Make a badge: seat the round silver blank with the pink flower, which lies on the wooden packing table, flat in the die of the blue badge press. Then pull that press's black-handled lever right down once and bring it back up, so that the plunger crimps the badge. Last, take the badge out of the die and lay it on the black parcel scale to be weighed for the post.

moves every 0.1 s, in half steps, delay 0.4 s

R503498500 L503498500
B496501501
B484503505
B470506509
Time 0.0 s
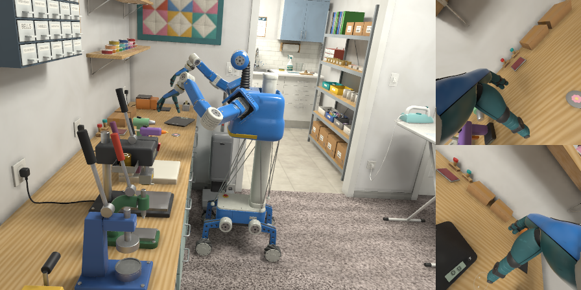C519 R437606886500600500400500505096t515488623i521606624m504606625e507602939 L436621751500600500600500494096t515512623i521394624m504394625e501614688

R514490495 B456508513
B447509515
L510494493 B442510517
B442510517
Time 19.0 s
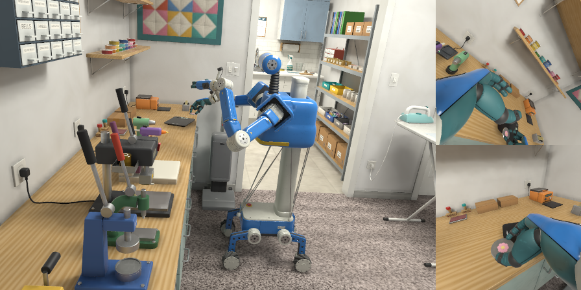C519 R470639823452571448427501568024t516521624i515575625m506544566e541633903 L480577755480505598595476521046t515484624i521423625m504422625e538637671

B500526500
B500530500
B500534500
B500537500
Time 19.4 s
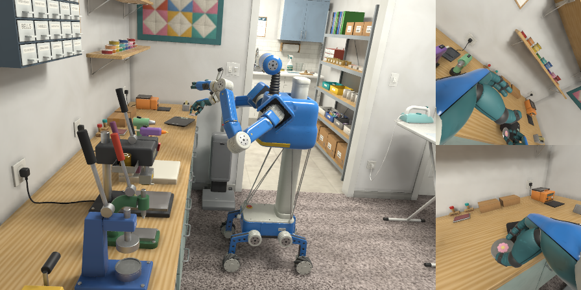C519 R470639816452571448427501568024t516521624i515575625m506544566e541633897 L480577749480505598595476521046t515484624i521423625m504422625e538637664

B500540500
B501543499
B501547500
B500550500
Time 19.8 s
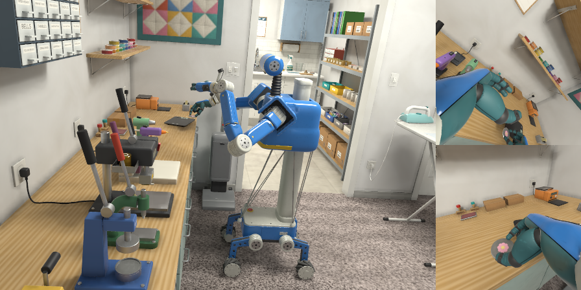C519 R470639804452571448427501568024t516521624i515575625m506544566e541633884 L481577736480505598595476521046t515484624i521423625m504422625e539637652

B500552500
B500555500
B500557500
R502498499 B500560499
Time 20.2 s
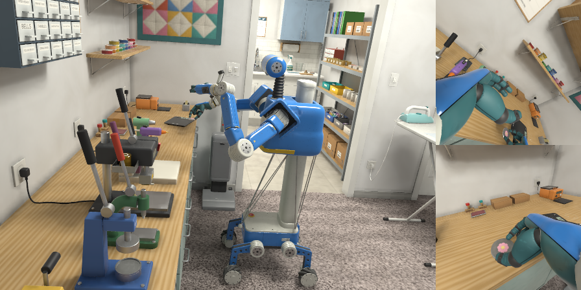C519 R471639786452571448427501569024t516521624i515575625m506544566e542633866 L481577718480505598595476521046t515484624i521423625m504422625e539637634

B500562499
B500565500
B500567500
B500568500
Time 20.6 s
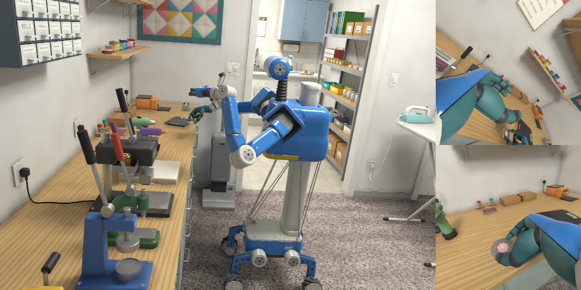C519 R472639763452571448427501569024t516521624i515575625m506544566e542633843 L482577695480505598595476521046t515484624i521423625m504422625e540637611

B500570500
B501571500
B501572499
B500575499
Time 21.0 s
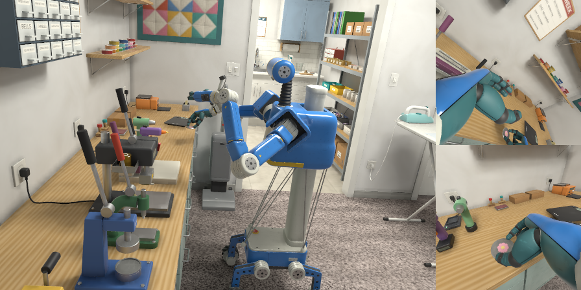C519 R473639736452571448427501569024t516521624i515575625m506544566e544633816 L483577668480505598595476521046t515484624i521423625m504422625e540637584

B500576500
B500576500
B500576500
B500578500
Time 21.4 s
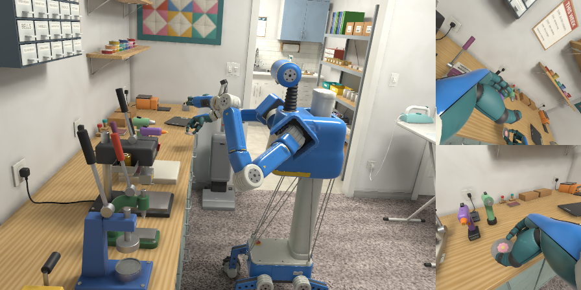C519 R473639706452571448427501569024t516521624i515575625m506544566e544633786 L483577638480505598595476521046t515484624i521423625m504422625e541637554

B501578500
B501578499
B500578499
B500578500
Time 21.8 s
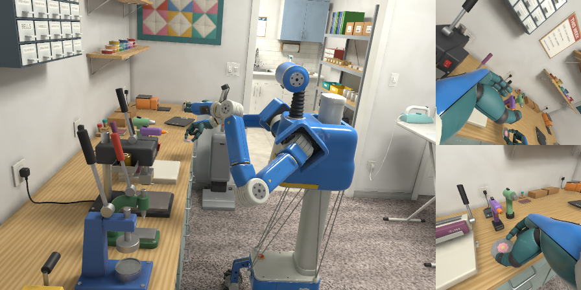C519 R474639673452571448427501569024t516521624i515575625m506544566e546633753 L484577605480505598595476520046t515484624i521423625m504422625e542637521

B500578500
B500578500
B500578500
B501577499
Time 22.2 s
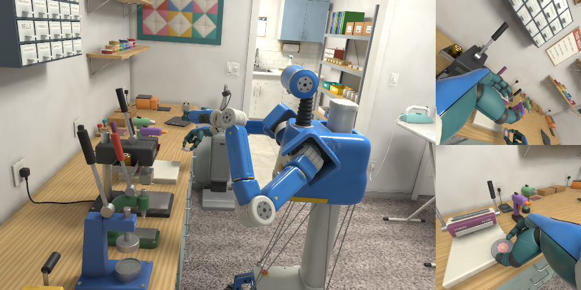C519 R475639640452571448428501569024t516521624i515575625m506544566e547633720 L485577572480505598595476520046t515484624i521423625m504422625e542637488

B501575499
B500575500
B500572500
B500572500
